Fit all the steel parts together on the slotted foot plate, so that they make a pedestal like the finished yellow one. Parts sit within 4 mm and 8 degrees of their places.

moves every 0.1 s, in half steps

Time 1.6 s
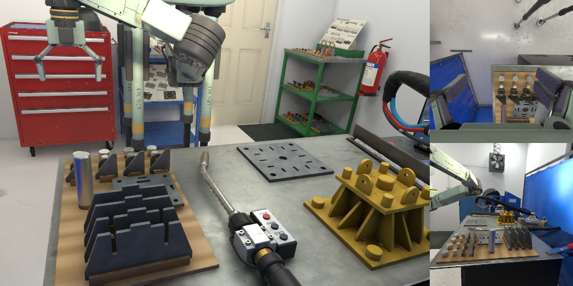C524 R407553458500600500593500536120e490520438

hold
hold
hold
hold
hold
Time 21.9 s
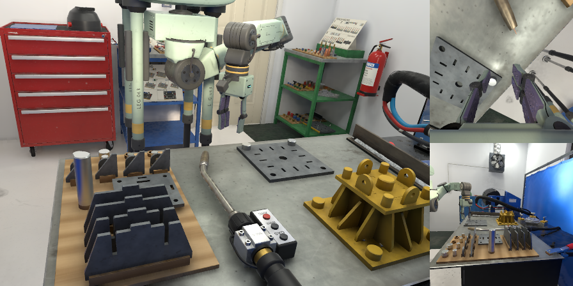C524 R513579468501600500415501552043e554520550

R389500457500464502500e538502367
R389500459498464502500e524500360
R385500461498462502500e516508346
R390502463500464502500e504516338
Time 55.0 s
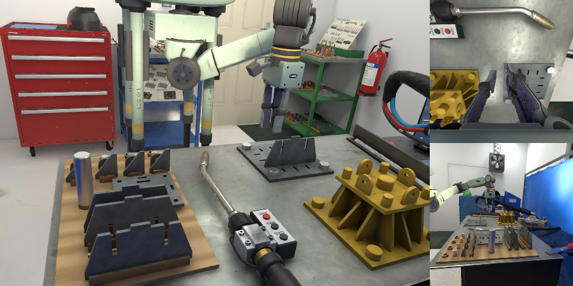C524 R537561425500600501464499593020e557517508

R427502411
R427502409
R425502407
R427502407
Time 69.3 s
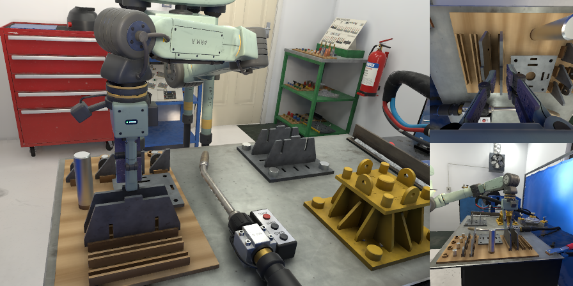C524 R465574375500600500464500593020e519524446

R500550500
R500544500
R500534500
R500522500500500500480
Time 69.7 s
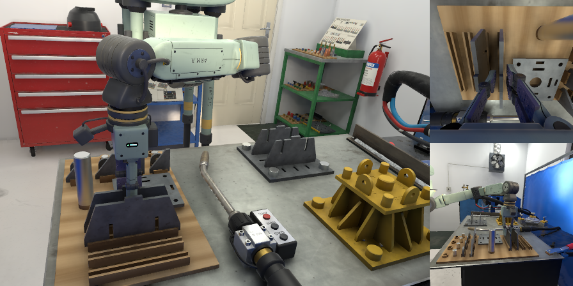C524 R465584375500600500464500593020e520528445

R500512500
R500506500
hold
hold
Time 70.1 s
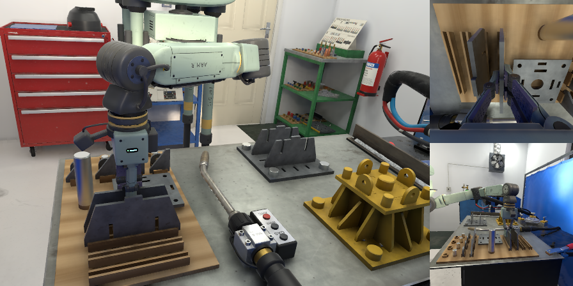C524 R465585375500600500464500593006e520529445

hold
R500490500
R500476500
R502450502
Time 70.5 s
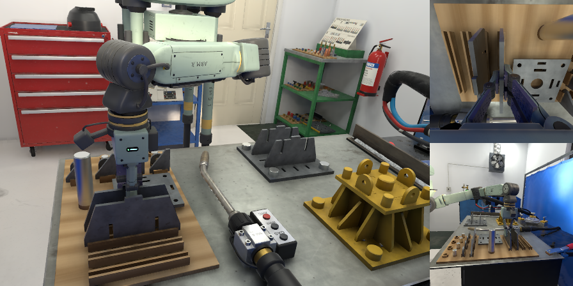C524 R465584374500600501464499593006e520528445

R508432510498498500500
R528428532498486500500
R551442553500474500500
R567456569500466500500
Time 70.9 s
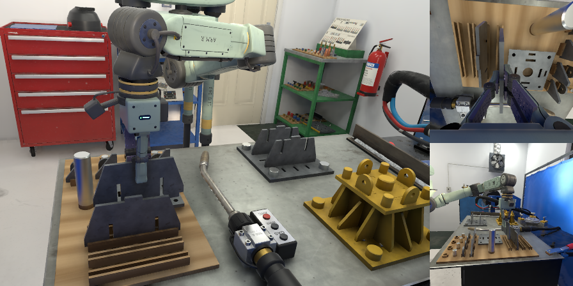C524 R469573378500600499458501591006e525521451

R571470573502462500500
R569480573502460500500e569500565
R571482573502460500500e569510567
R573484575502460500500e563500575
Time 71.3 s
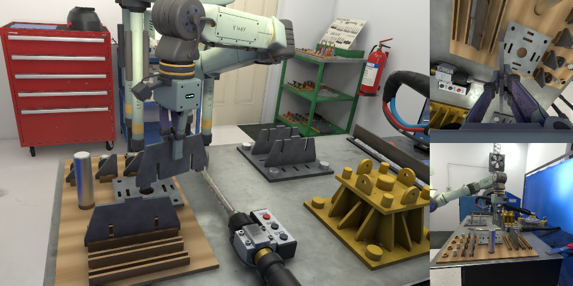C524 R484567395500600499433501574006e540520466

R573484575502458500500
R571486575502458500500
R571486575502460500500
R573486575502460500500
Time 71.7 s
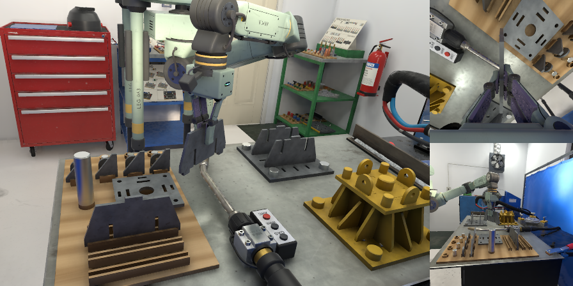C524 R499565411500600500415500552006e550517484

R571484575500460500500
R571484575500458500500
R571486573502460500500
R571486573502460500500
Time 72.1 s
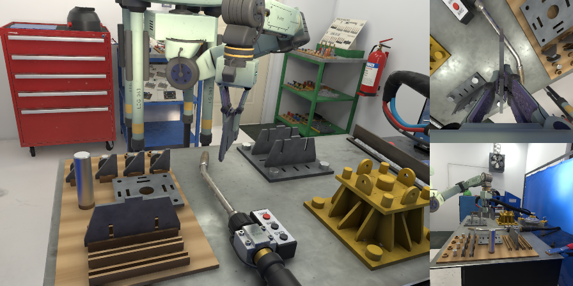C524 R514562426500600500403500525006e556515504

R571486573500460500500
R573484577500460500500
R571486575502460500500
R573488575502460500500
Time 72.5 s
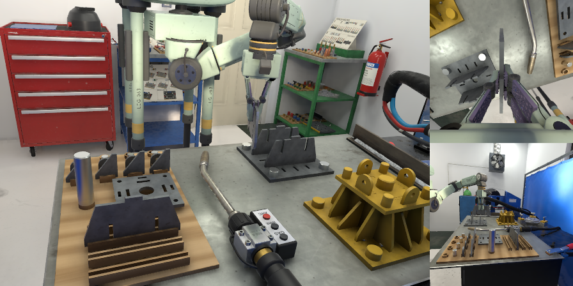C524 R528560441500600500400500497006e557515525

R571490573502460500500e497518588
R567496569500462500500e497526580
R561504565500466500500e491520574
R551516551502476500500
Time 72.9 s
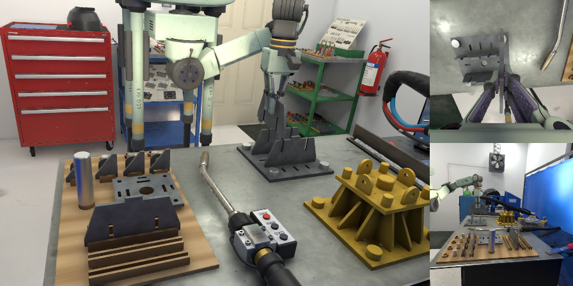C524 R542560456500600500404500470006e556519543

R536524538502486500500
R518526518
R506520508
R500510502500500500500
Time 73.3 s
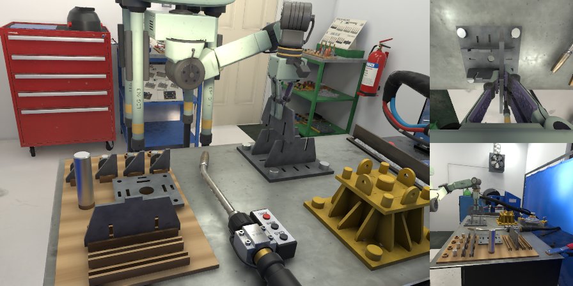C524 R547565461500600500407500464006e556522549

hold
hold
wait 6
R498500498
R498504498
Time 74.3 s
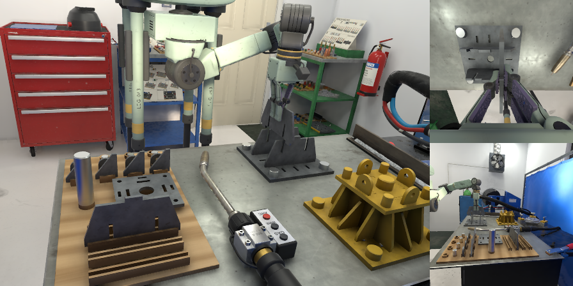C524 R547566461500600500407500464006e556523549

R498506498
R500506500
R500504502
R500506502
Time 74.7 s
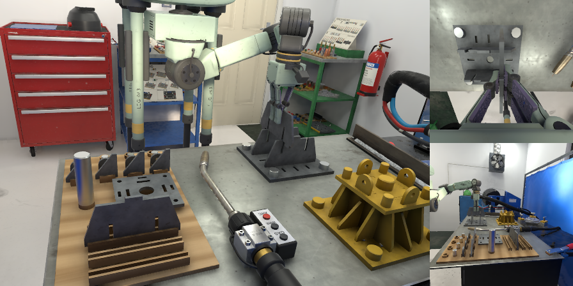C524 R547568461500600500407500464006e556524549

R500506500
R500506500
R500504500
hold
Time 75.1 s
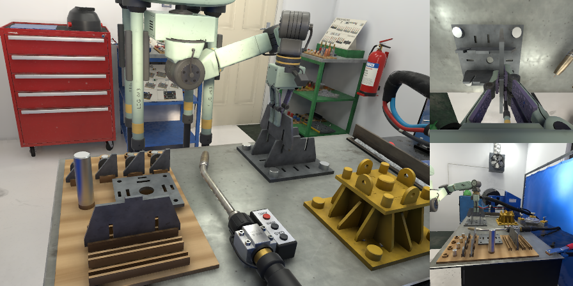C524 R547570461500600500407500464006e556524549

R500496500
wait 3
R500508500
R498520500
R498536500
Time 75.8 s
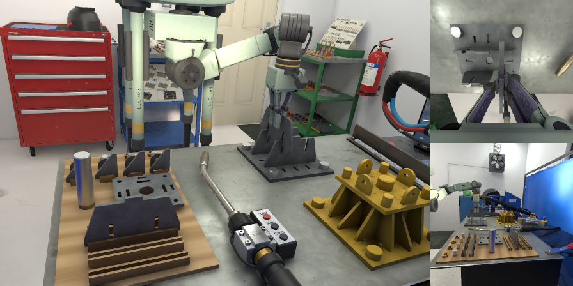C524 R547572461500600500407500464006e557525549

R500544500
R500546502
R500538500
R500528500
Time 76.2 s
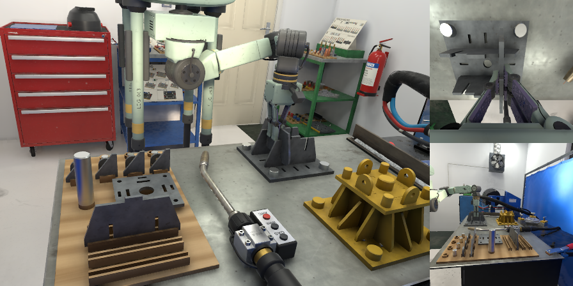C524 R547581461500600500407500464006e558530550

R500518500
R500510502
R500506502
R500504500
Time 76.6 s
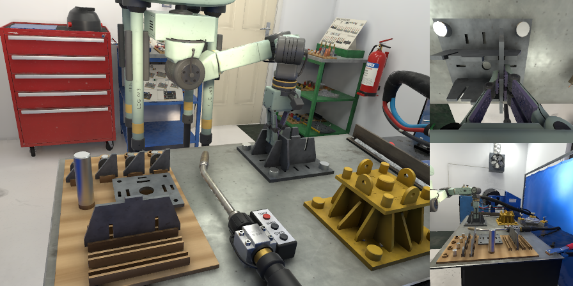C524 R547585461500600500407500464006e558531550

R498504500
R498506500
R500506500
R500504500
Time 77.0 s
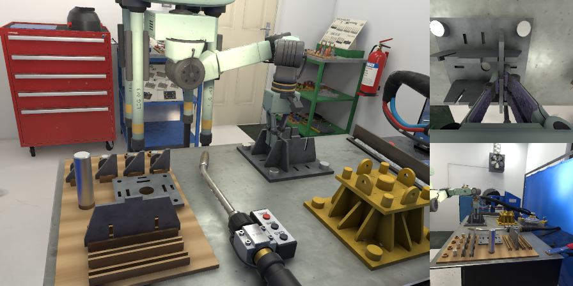C524 R547587461500600500407500464006e558532550

R500502500
hold
hold
R500502500500500500511
hold
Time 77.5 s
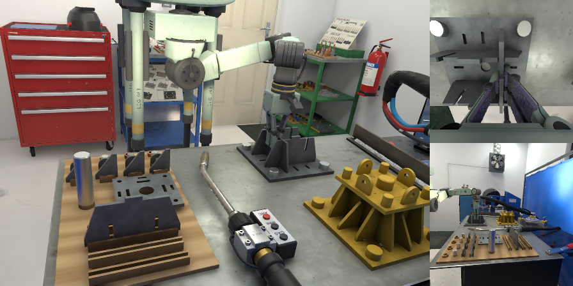C524 R547588461500600500407500464006e558532550

hold
hold
hold
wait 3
R500488500
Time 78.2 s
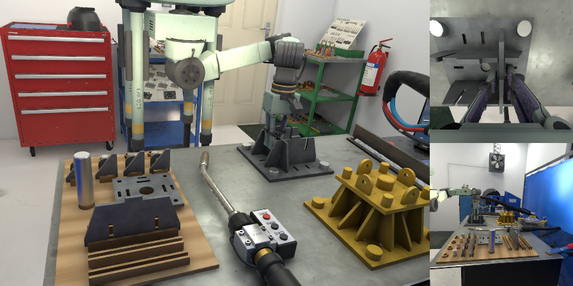C524 R547588461500600500407500464017e559532550

R500474500
R500450500
R498428500
R496408496
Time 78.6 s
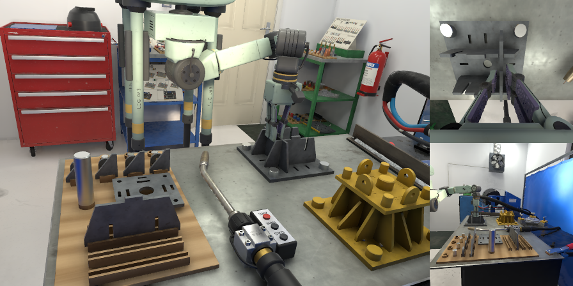C524 R547578461500600500407500464017e557528550

R490400488500504500503
R470424462500514500500
R447452437500526500500
R435478421502536500500
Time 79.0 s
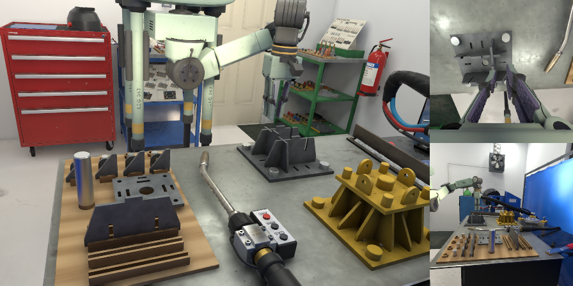C524 R541562454500600500404500473020e557520541

R433488419500540500500
R433496421500540500500
R433500419500540500500
R433502419500540500500
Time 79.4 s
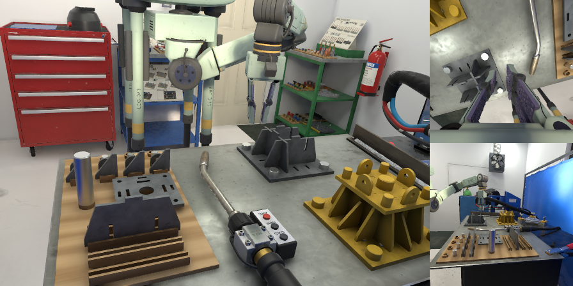C524 R527561437500600501400500502020e558517519

R433502419498540502500
R433500421498538502500
R433502421498538500500
R431502419498540500500
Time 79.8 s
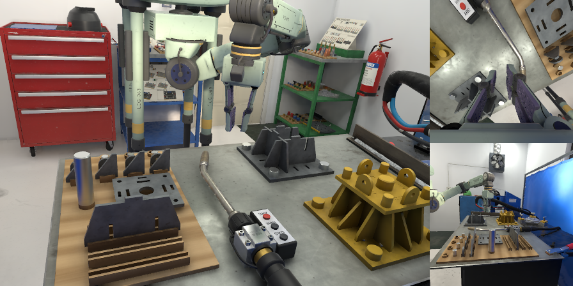C524 R513561420500600501405500530020e555517497

R433502421498540500500
R435500421498540500500
R433502419498540500500
R435502419498538500500
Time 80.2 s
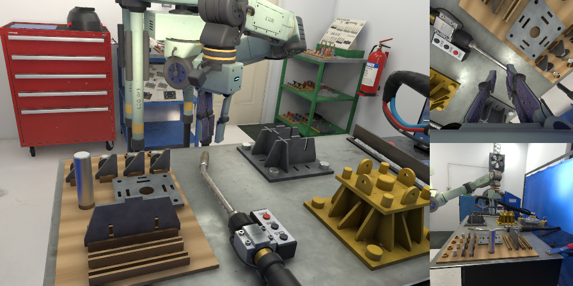C524 R499561403500600501417500556020e547518477

R435502419498540500500
R433500419498540500500
R433502419498540500500
R433506419498538500500
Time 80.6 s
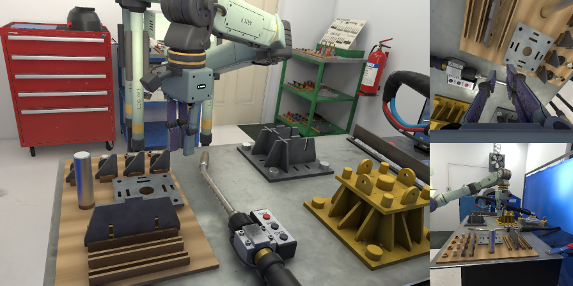C524 R485561387500600501436499577020e534520459

R435508419498540500500
R437514423498538500500
R445520431498534500500
R457530445498524500500
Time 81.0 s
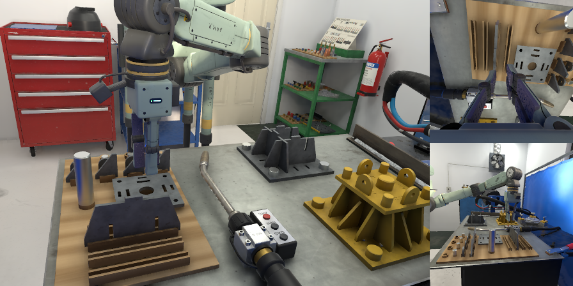C524 R472564371500600501459499591020e517524445

R472534462498512500500
R486532480
R496524492
R502514498
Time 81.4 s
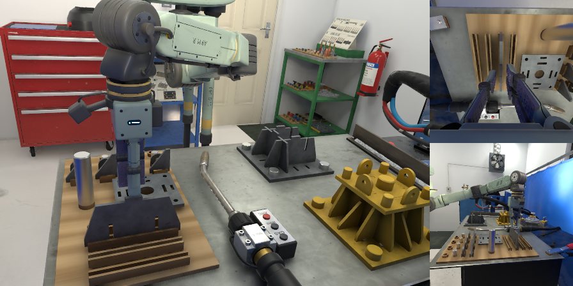C524 R468570366500600501464499593020e512527442

R502504500498500500500
hold
hold
R500500500
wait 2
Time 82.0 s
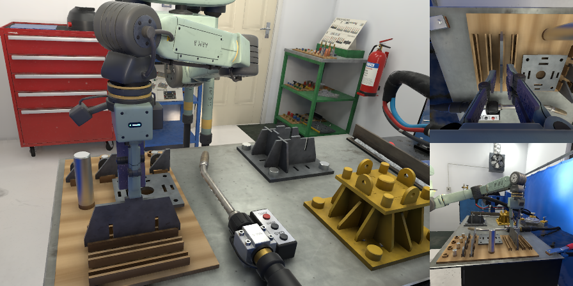C524 R468571366500600500464500593020e513527442

R500508500
R500518500
R500534500
R500548500
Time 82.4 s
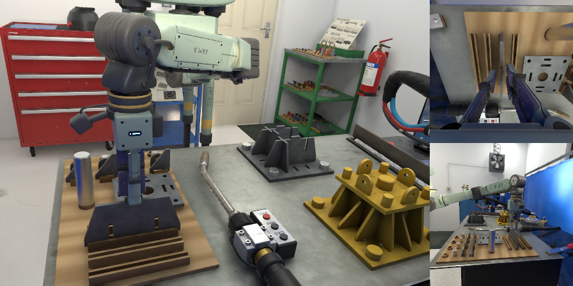C524 R468574366500600500464500593020e514529442

R500552500
R502542500
R500532500
R500522500500500500480
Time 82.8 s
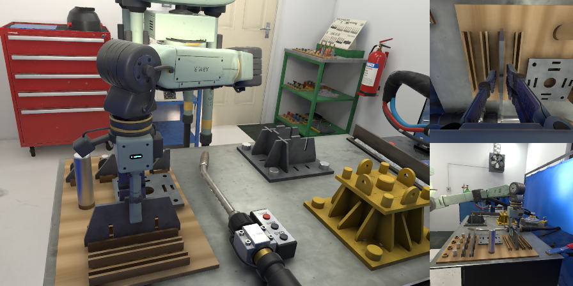C524 R468584366500600500464500593020e516533442

R500512500
R500508500
hold
hold
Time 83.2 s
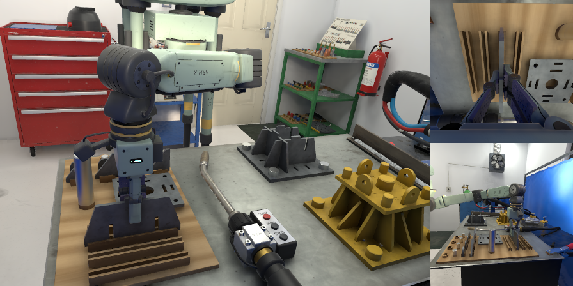C524 R468585366500600500464500593006e516534441

hold
R500490500
R500476500
R500450502
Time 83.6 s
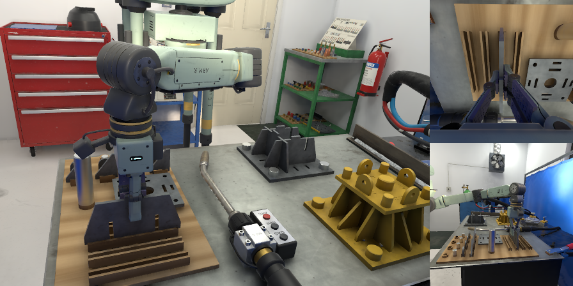C524 R469583366500600501464500593006e516533441

R506430508
R528424530498490500500
R553432553500476500500
R569452571500468500500
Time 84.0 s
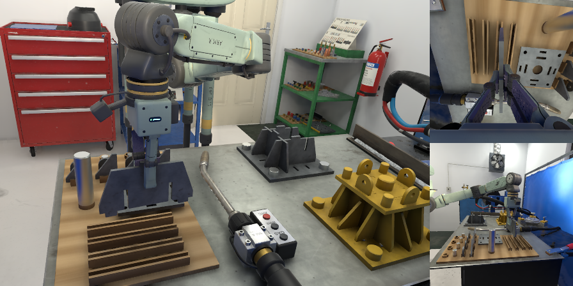C524 R476569373500600500454501589006e521526447

R575466579502464502500
R579478583502462500500
R579482583502462500500
R579486583502462500500
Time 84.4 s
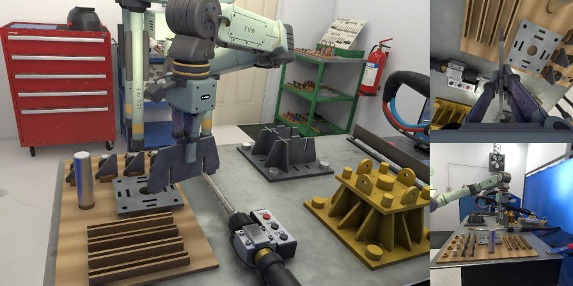C524 R489566388500600500435501576006e538522462

R581488583502462500500
R581488583502462500500
R581486585500462500500
R579486585500464500500
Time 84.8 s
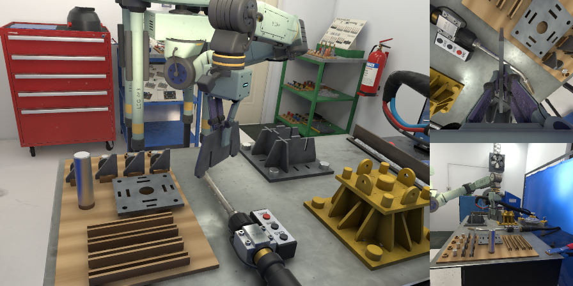C524 R508563407500600499415501553006e550519482

R579488583502464500500e541502597
R579488583502462500500e535504600
R579488583502462502500e527500602
R581486583502462500500
